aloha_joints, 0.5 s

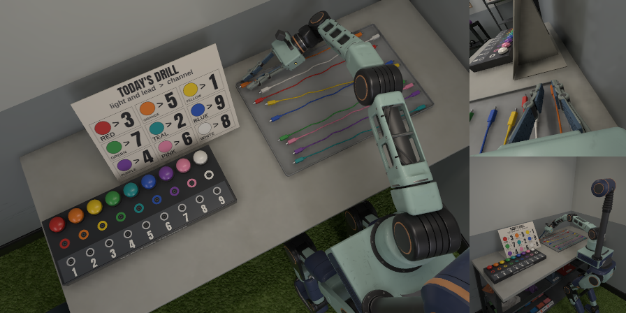R joints 15 78 4 45 55 83 56, 685 82 40, 1 87 -49, 100 0 1, 22. Torso joints 282. Base. Camera 91 437 1178, 31 -15 -94, -45 -89 -1
[0.268, 1.361, 0.068, 0.780, 0.952, 1.451, 0.971, 0.16, 0.282, 0.000, 0.000, 0.000]

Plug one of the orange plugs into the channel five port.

[0.268, 1.370, 0.069, 0.772, 0.952, 1.449, 0.971, 0.16, 0.282, 0.000, 0.000, 0.000]
